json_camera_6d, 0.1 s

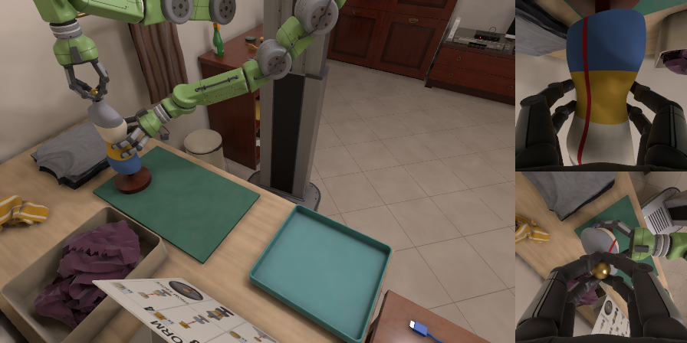R -444 -214 777, 1 72 70, 88 -34 34, 0, tips 20 -5 145, 18 7 145, -18 7 145, -18 -7 145. L -440 -91 897, -82 57 -8, 48 61 -64, 75, tips 18 46 147, 18 -45 147, -18 -44 147, -18 37 147. Base. Camera 739, -1 -72 -69
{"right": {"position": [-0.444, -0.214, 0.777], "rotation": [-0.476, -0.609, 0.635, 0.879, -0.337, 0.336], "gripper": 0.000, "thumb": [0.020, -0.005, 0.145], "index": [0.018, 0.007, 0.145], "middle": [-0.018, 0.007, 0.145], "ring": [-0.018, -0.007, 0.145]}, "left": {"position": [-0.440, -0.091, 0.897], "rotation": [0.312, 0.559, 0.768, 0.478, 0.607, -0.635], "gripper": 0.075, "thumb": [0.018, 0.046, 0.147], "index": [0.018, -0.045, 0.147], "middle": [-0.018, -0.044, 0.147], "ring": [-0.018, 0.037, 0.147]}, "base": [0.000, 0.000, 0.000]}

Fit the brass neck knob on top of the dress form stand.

{"right": {"position": [-0.444, -0.215, 0.776], "rotation": [-0.051, -0.700, 0.713, 0.999, -0.041, 0.031], "gripper": 0.000, "thumb": [0.019, 0.004, 0.141], "index": [0.018, -0.007, 0.138], "middle": [-0.018, -0.007, 0.138], "ring": [-0.018, 0.008, 0.138]}, "left": {"position": [-0.439, -0.091, 0.897], "rotation": [0.309, 0.560, 0.769, 0.478, 0.607, -0.635], "gripper": 0.060, "thumb": [0.018, 0.033, 0.146], "index": [0.018, -0.026, 0.145], "middle": [-0.018, -0.025, 0.145], "ring": [-0.018, 0.018, 0.143]}, "base": [0.000, 0.000, 0.000]}
